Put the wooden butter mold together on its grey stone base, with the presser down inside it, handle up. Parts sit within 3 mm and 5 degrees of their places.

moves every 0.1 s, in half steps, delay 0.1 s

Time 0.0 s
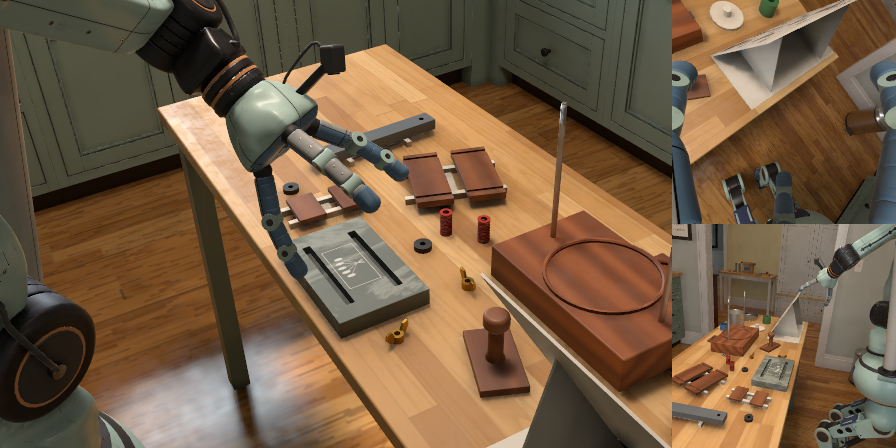C535 R495615419564564458443502418142t500418647i571541647m429541647e415538378

hold
B500501500
B500504500
B500508500
B499512500
B499516500
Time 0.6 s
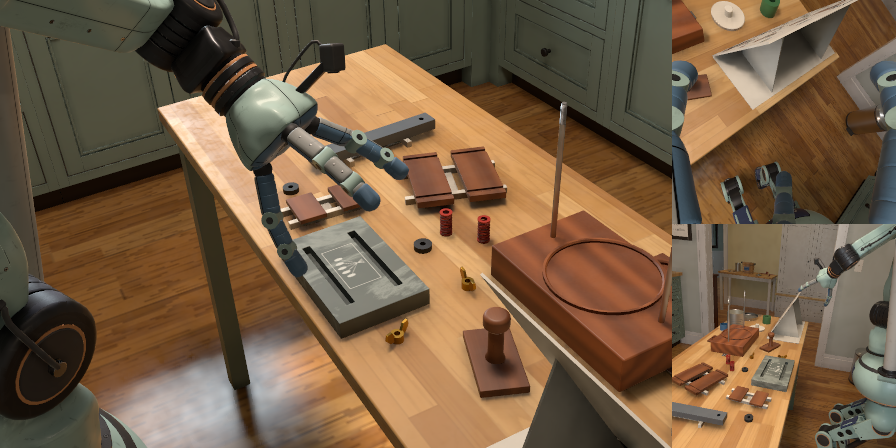C535 R495615420564564458443502418142t500418647i571541647m429541647e414538379

B499519500
B499523500
B499526500
B499529500
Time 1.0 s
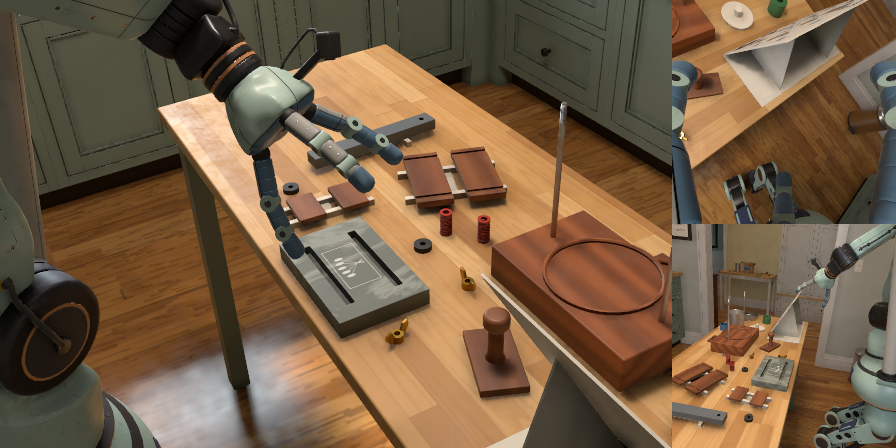C535 R494615428564564458443502418142t500418647i571541647m429541647e413538387

B498531500
B498533501
B498535501
B499537500
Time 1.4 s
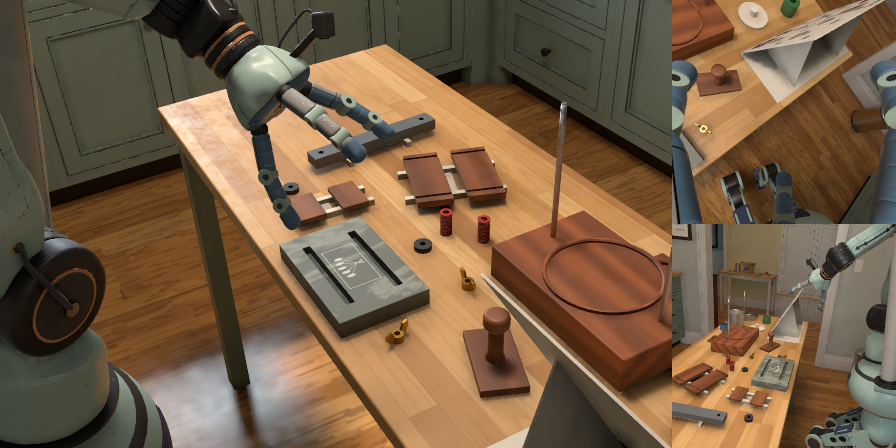C535 R492615442564564458444502417142t500418647i571541647m429541647e412538401

B499538500
B498538500
B498538500
B498538500
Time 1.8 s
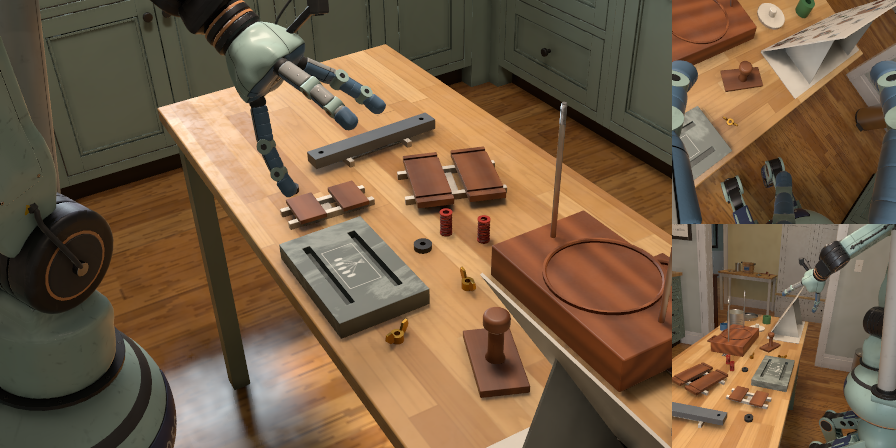C535 R491615458564564458444502417142t500418647i571541647m429541647e410538417

B498537500
B498536500
B499535500
B499533501
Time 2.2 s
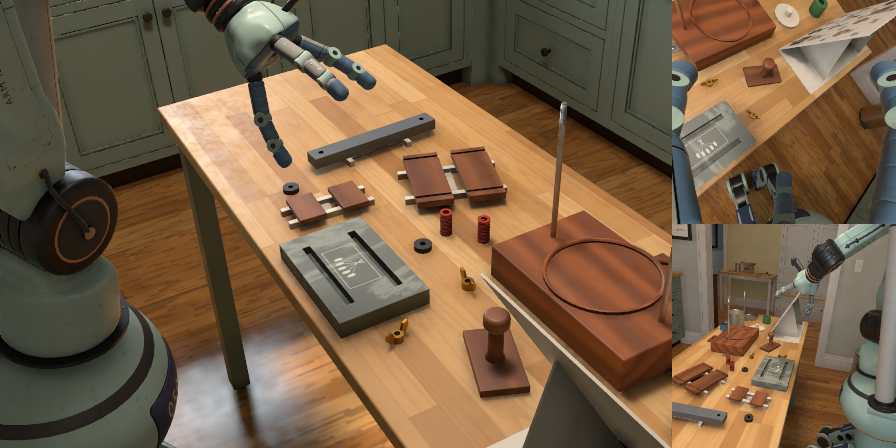C535 R489615474564564458444502417142t500418647i571541647m429541647e409538433

B499530501
B498528500
B499525500
B499522500
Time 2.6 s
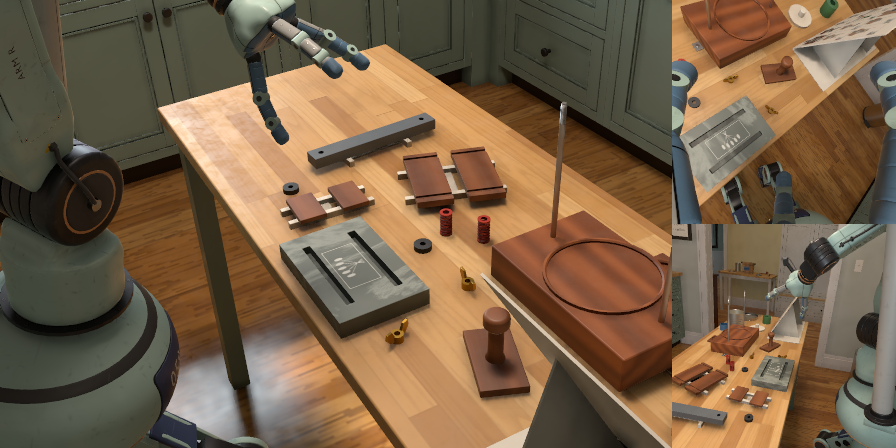C535 R487615488564564458444502417142t500418647i571541647m429541647e407538447

B499518500
B499515500
B500511500
B500507500
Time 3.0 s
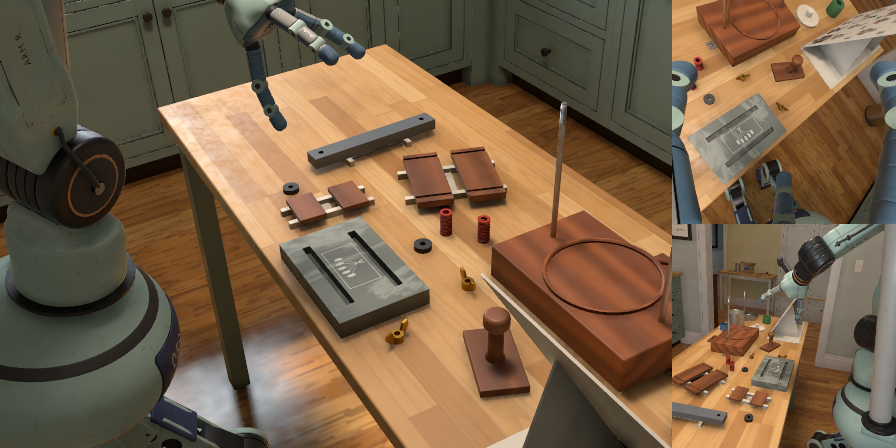C535 R486615496564564458444502417142t500418647i571541647m429541647e406538455

hold
hold
hold
hold
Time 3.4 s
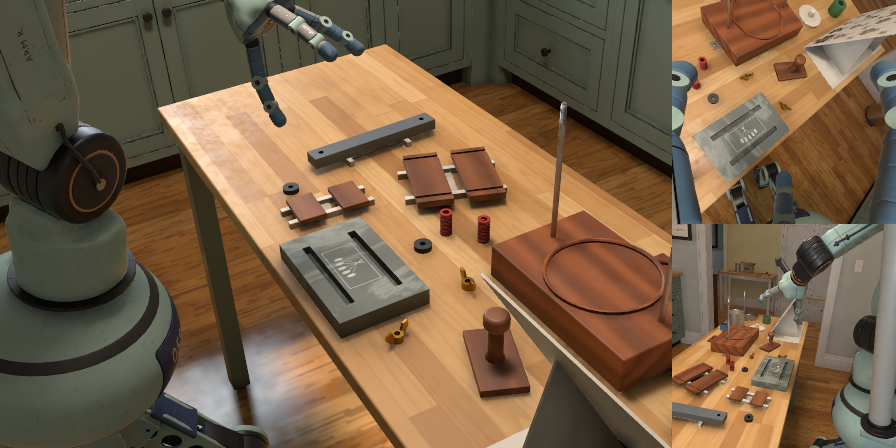C535 R486615498564564458444502417142t500418647i571541647m429541647e406538457

hold
hold
hold
R510500514503506503500t500511500i491495500m509495500
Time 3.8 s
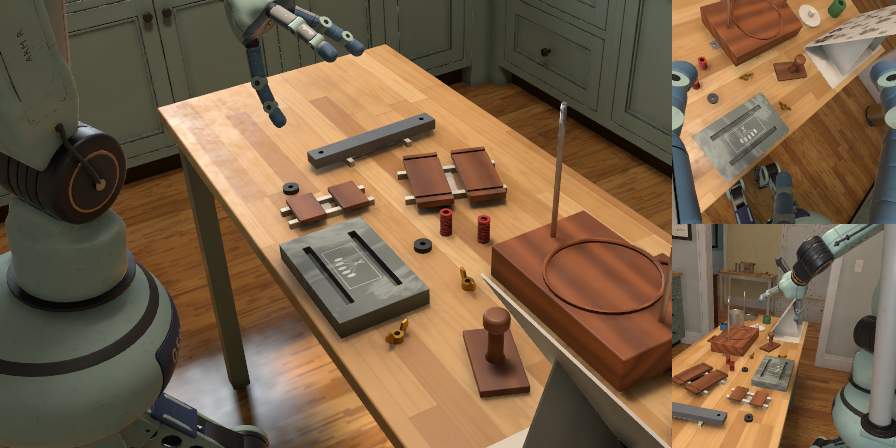C535 R486615498564564458444502417142t500418647i571541647m429541647e406538457

R523502528508516509500t500512500i490494500m510494500
R539506550512528516500t500510499i491495499m509495499
R554508569514538521500t500507499i491495499m509495499
R575520590520546525500t500506500i490494500m510494500
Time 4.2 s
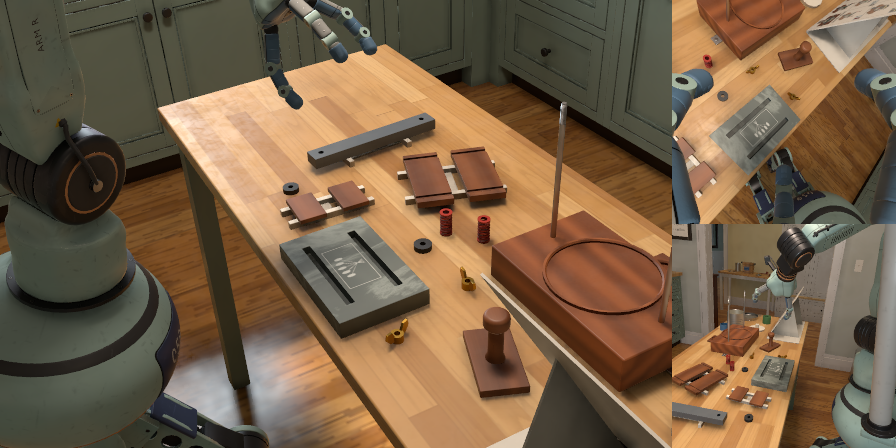C535 R492616506551572454431502427122t500431647i560534647m440534647e412537466

R589536605525552529500t500506500i496497500m504497500
R596554609528552532500t500506500i495497500m505497500
R598568604530548530500t500501500i498499500m502499500
R598580595533542529500t500502501i489494500m511494500
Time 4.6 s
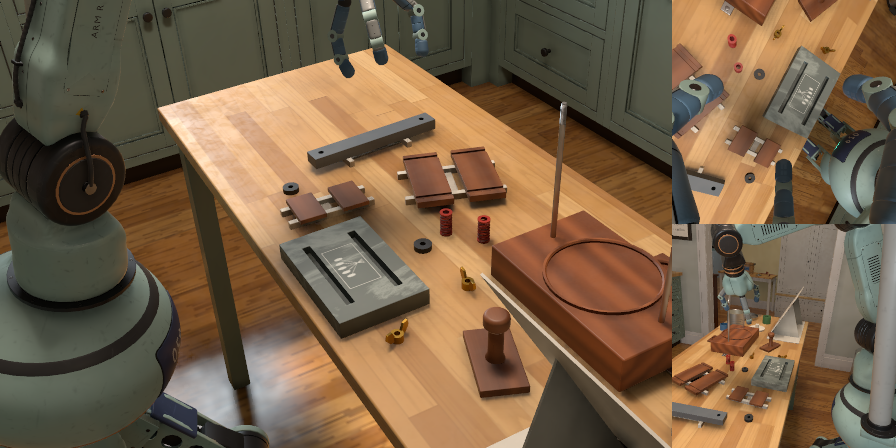C535 R510626528515588456410494458105t500439646i552530647m448530647e437544495

R598588589535540528500t500502500i499500500m501500500
R595596578536536526500t500504500i496498500m504498500
R593606566537534524500i504502500m496502500
R576616551534526519500
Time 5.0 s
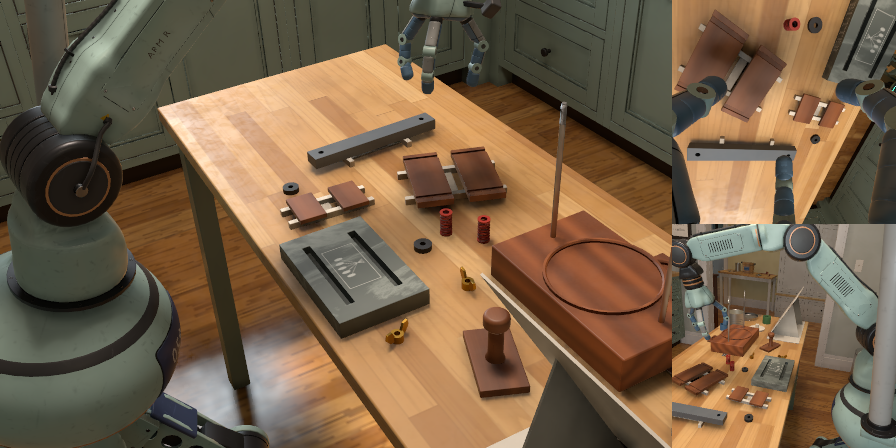C535 R530645547484597479403481483096t500441647i547527647m453527647e465568511

R558626535527520513500
R532618518517512507500i501501500m499501500
R510600507
R501572503
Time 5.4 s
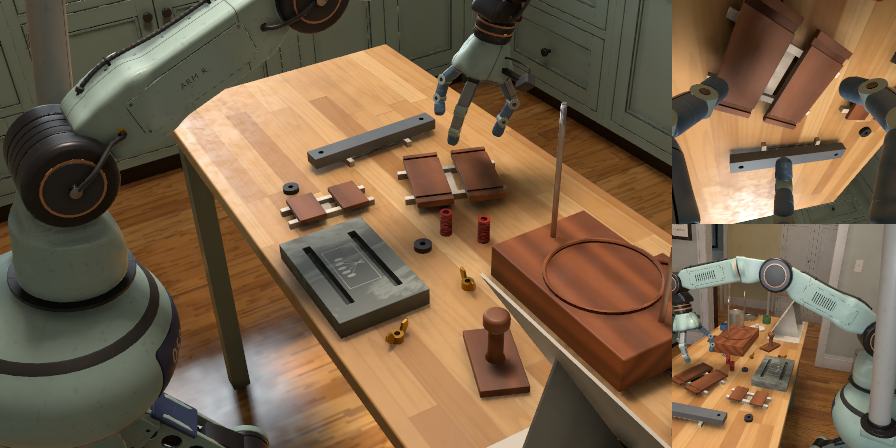C535 R540671554473596497404473491100t500442647i550529647m450529647e482593515

R500546500
R500522500
hold
hold
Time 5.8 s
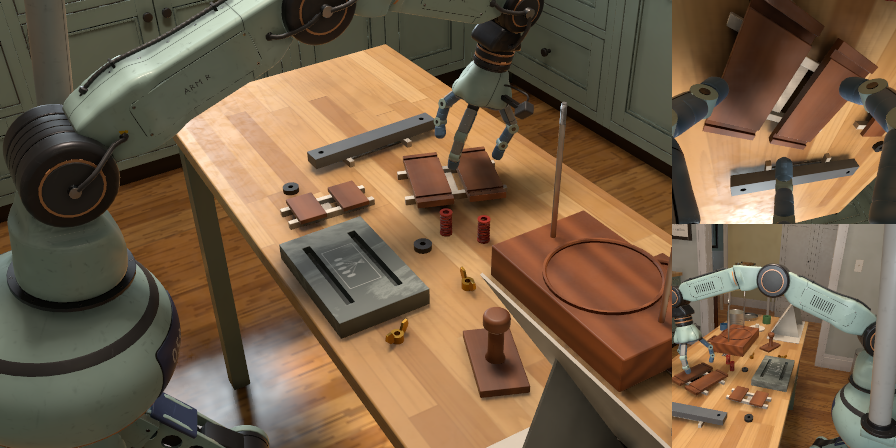C535 R540680554474596498404474491100t500442647i550529647m450529647e483597515

hold
R504516499
R508532500
R510542501
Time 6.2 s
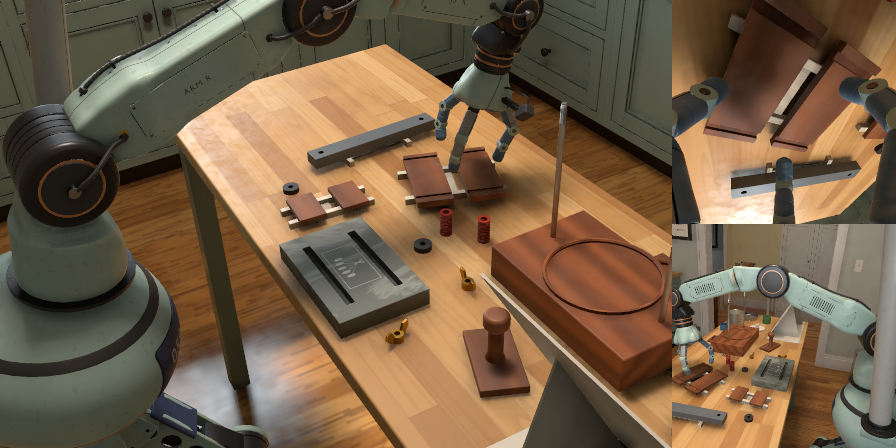C535 R541682554474597498404474491100t500442647i550529647m450529647e483598516

R510540501
R506536500
R502526501501502498500
R500514500
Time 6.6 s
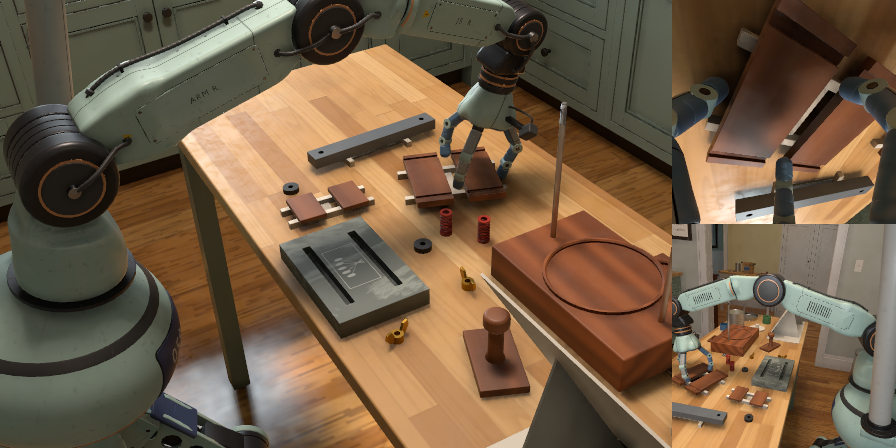C535 R543690555474597498404474491099t500443647i550529647m450529647e485605516

hold
Rt500498500
R498508499499500504500t500497500
hold
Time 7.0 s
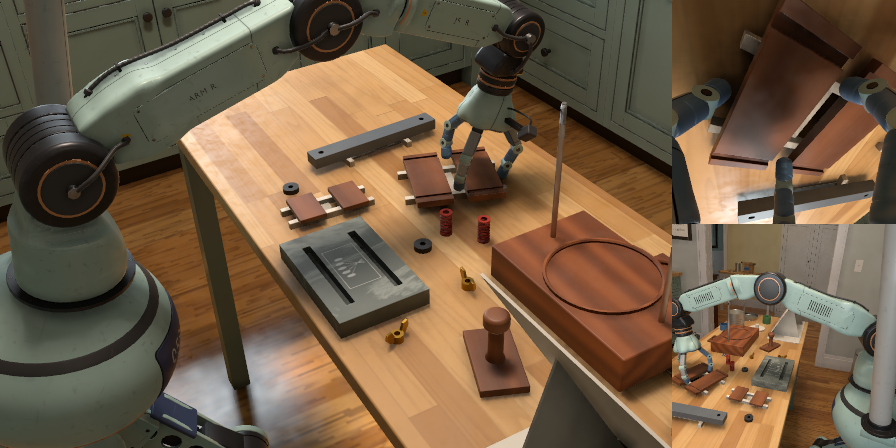C535 R543690555476597498403476492098t500444646i550529647m450529647e485603516

Rt500496500
Rt500503501i495497500m505497500
R498506499500500506500t500510501i490494500m510494500
R498504499500500508500t500510500i490494500m510494500
R496506499499500510500t500509500i490494500m510494500
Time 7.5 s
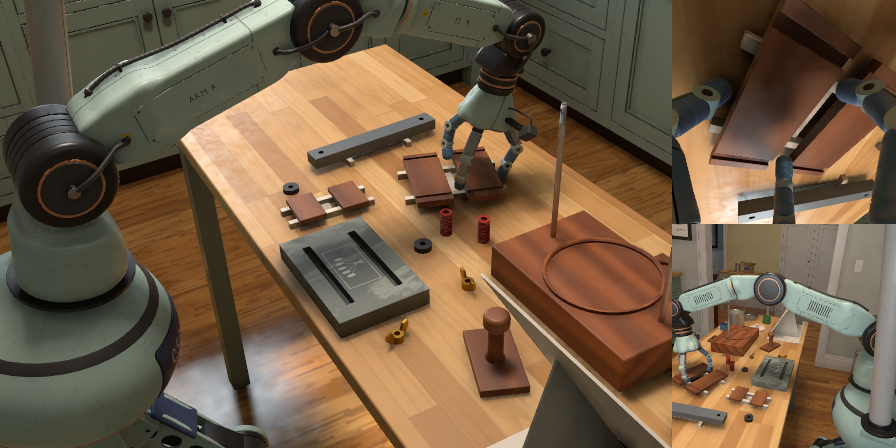C535 R543690555475597498403475492091t500446647i546526647m454526647e485604516

R496504499t500502500i490494500m510494500
R496504499498500506500t500498500i490494500m510494500
R496504499498500506500i490493500m510493500
R496504499i489493500m511493500
